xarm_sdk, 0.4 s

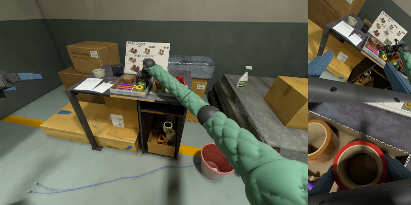R 1094 -53 37, 58 21 -79, 35 -94 0, 97. L 603 386 288, 90 -21 -38, -8 -94 33, 110. Base. Camera 148 -10 487, 80 -12 -59, -14 -99 0
right.set_servo_cartesian([1094.2, -53.2, 37.4, 179.7, -38.2, 20.4])
right.set_gripper_position(749)
left.set_servo_cartesian([603.1, 386.1, 287.7, 139.1, -60.1, 31.9])
left.set_gripper_position(850)
base.move(0.0, 0.0, 0.0)

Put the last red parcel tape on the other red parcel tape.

right.set_servo_cartesian([1094.2, -53.2, 86.9, 179.7, -38.0, 19.9])
right.set_gripper_position(661)
left.set_servo_cartesian([603.3, 386.2, 287.6, 139.2, -60.1, 31.8])
